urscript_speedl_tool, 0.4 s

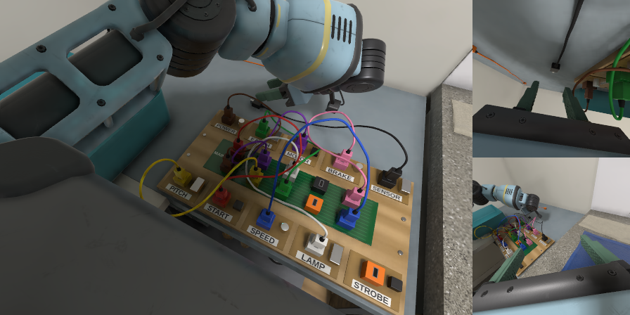R 447 165 15, -34 40 85, 93 -1 38, 110. L 76 343 440, -69 57 44, -54 0 -84, 48. Base. Head 28 55. Camera 1265, 0 82 57, 100 0 0

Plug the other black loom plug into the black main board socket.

speedl(in_tool([0.000, 0.000, 0.000, 0.00, 0.00, 0.00]), a=5) # right
rq_move(0) # right
speedl(in_tool([0.007, -0.001, 0.013, 0.00, 0.00, 0.01]), a=5) # left
rq_move(193) # left
set_base([0.000, 0.000, 0.000])
set_head([0.00, 0.00])
